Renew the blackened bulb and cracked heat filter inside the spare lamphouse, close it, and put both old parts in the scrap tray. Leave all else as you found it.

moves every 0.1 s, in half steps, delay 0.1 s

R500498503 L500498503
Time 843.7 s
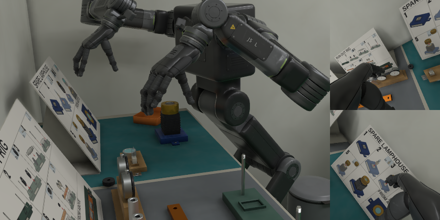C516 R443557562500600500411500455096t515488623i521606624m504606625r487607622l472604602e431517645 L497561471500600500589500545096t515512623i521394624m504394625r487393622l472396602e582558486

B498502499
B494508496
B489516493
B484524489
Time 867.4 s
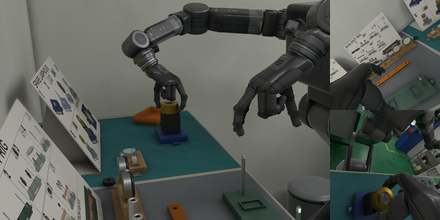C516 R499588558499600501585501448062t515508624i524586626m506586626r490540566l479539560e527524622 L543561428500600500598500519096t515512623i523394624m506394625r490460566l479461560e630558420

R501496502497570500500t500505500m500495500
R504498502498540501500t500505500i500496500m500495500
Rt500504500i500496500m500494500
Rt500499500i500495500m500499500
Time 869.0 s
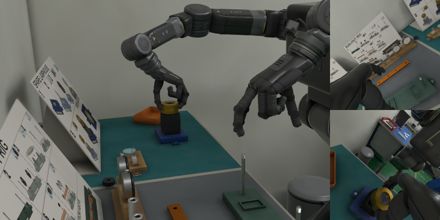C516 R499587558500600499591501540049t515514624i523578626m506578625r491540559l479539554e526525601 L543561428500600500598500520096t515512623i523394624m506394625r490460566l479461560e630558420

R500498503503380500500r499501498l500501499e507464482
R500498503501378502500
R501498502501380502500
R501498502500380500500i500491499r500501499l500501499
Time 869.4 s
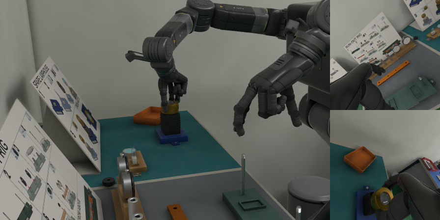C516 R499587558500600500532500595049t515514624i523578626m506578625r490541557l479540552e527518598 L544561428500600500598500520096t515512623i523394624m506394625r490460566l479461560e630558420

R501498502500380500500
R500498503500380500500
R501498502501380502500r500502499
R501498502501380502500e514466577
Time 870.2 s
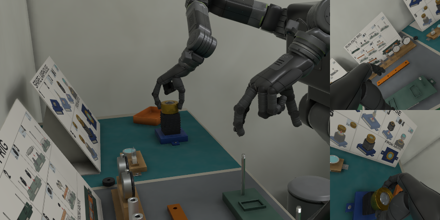C516 R499587558500600500403500525049t515514624i524578626m506578625r490543556l478541551e531507624 L544561428500600500598500519096t515512623i523394624m506394625r490460566l479461560e630558420

R501498502500388500500e531504586
R501498502498406501500
R501498502498430501500
R501498502498462501500e509510526
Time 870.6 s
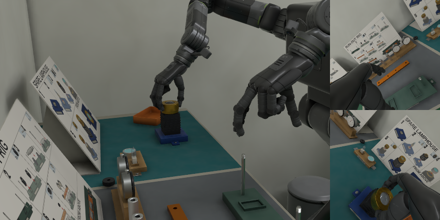C516 R499587558500600501412500452049t515514624i524578626m506578625r490543556l478541551e537507641 L543561428500600500598500519096t515512623i523394624m506394625r490460566l479461560e630558420

R501498502500484500500
hold
hold
hold
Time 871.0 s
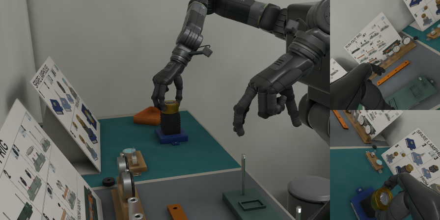C516 R499587558499600500422500437049t515514624i524578626m506578625r490543556l478541551e538508644 L543561428500600500598500520096t515512623i523394624m506394625r490460566l479461560e630558420

Rt500509499i499496499m500495499
Rt501500500i500500501m500499500
Rt500499500i500501500m500501500
R502498503500504500500t500499500i500501500m500502500
R502498503500522500500t500498500i500502500m500502500
R501498502499546498500t500497500i500503500m500503500
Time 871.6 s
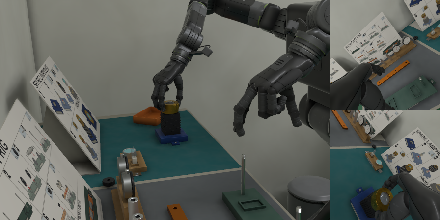C516 R499587558499600500421500439053t515512624i524580626m506580626r490543556l478541551e538508644 L544561428500600500598500520096t515512623i523394624m506394625r490460566l479461560e630558420

R501500502499578498500t500496500i500506500m500506500r500499504l500499501
R501500502498602501500i500504499l501498505
R500498500500616503500m500503500r500498507l500499504e468492405
R498498501501618502500m500500499l500499503
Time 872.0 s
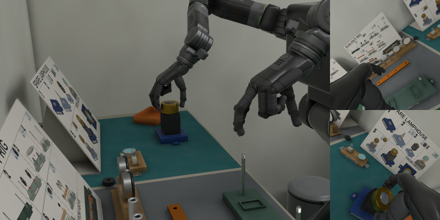C516 R499587558500600499400500490062t514508624i524585625m506586626r490542559l479540554e534509636 L544561428500600500598500520096t515512623i523394624m506394625r490460566l479461560e630558420

R498498501500620500500m500499500r500501503l500500502
R501500502502620499500r500500502
R502498503502620499500r500500502l500500502e486516403
R501498502502622499500
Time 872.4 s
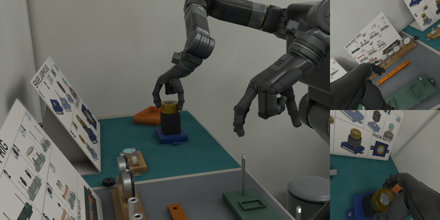C516 R499587558499600499425500566063t514508624i524585625m506585626r490541564l478540557e529510617 L544561428500600500598500520096t515512623i523394624m506394625r490460566l479461560e630558420

R501498502500620500500r500499501l500500502
R501498502499620498500r500499501
R502498503499620498500l501500501e501520447
R502498503500620500500
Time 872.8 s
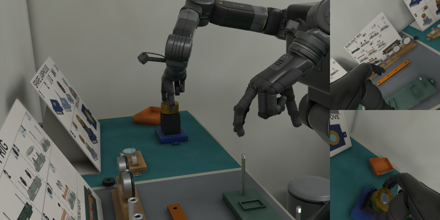C516 R499587558500600500497500600063t514508624i524585625m506585626r490540566l478540559e527516603 L544561428500600500598500520096t515512623i523394624m506394625r490460566l479461560e630558420

R501498502500618500500
R501500502500620500500
R500498503498620501500
R501498504498620501500
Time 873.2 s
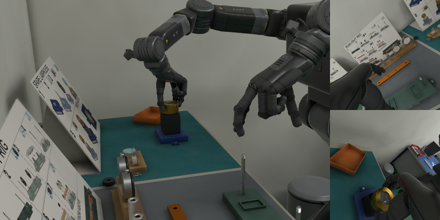C516 R499587558499600500571500570063t514508624i524585625m506585626r490540566l479539559e527521597 L544561428500600500598500520096t515512623i523394624m506394625r490460566l479461560e630558420

R501498504497618500500e495512551
R501498504497618500500
R502498503498618501500
R502500503500620500500
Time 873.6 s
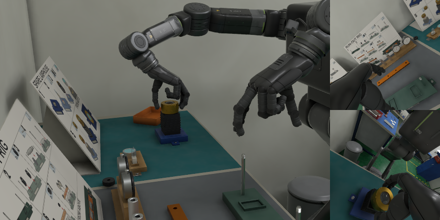C516 R499587558499600500600501496063t514508624i524585625m506585626r490540566l479539559e526524606 L543561428500600500598500519096t515512623i523394624m506394625r490460566l479461560e630558420

R502498503497618500500
R502498503497614500500t501503500i500496500m500497499
R502496503498594501500t501505500i500494500m500495499
R503496500498570501500t500505500m500495500
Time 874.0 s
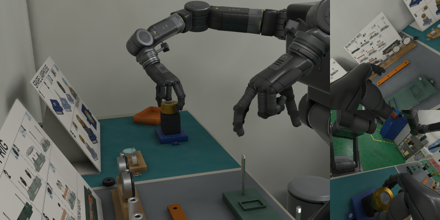C516 R499587558500600501568500426059t515509624i524583625m506584625r490540566l479539559e528523627 L543561428500600500598500519096t515512623i523394624m506394625r490460566l479461560e630558420

R503498500497540502500t500505500i500495500m500495500
R501498502t500504500i500495500m500495500
R502498503498502501500t500499500i499500500m500499500
R500498503500496500500t501506500i499498500m500498500
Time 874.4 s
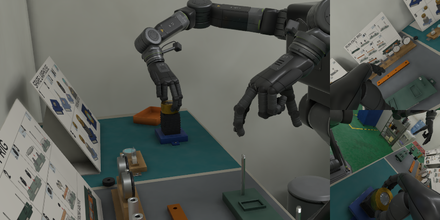C516 R499587558500600500548500412051t515512624i524579625m506579625r490540566l479539559e531521635 L544561428500600500598500520096t515512623i523394624m506394625r490460566l479461560e630558420

R501498504500478500500t501513499i499495500m500495499r500500497l500500498
R500500503500454500500t502518497i499491499m500492498
R501500502500422500500t501516498r500500497l501500497
R501498502501398502500t501517498i499489499m500490498r500500497
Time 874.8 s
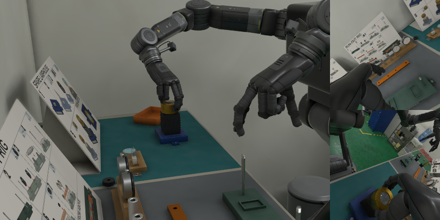C516 R499587558500600500565500424049t516515624i524579625m506579625r490540563l479540557e530522632 L544561428500600500598500520096t515512623i523394624m506394625r490460566l479461560e630558420

R501498502501384502500t500517498r500500497l501501498
R502498503501382502500r500500497l500500498
R502498503503380500500r500500497l500500498
R500498503503380500500
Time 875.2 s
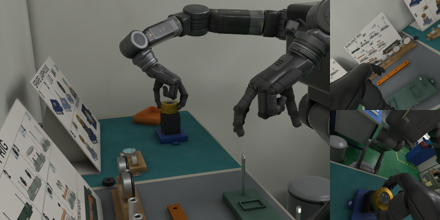C516 R499587558499600499600501491049t515515625i524578625m506578625r491540560l479540554e526525613 L543561428500600500598500520096t515512623i523394624m506394625r490460566l479461560e630558420

R500498503503378500500r500501498l500501498
R500498503501380502500e507474448
R501498502501378502500
R500498503501380502500t500517497r499501499l500501499
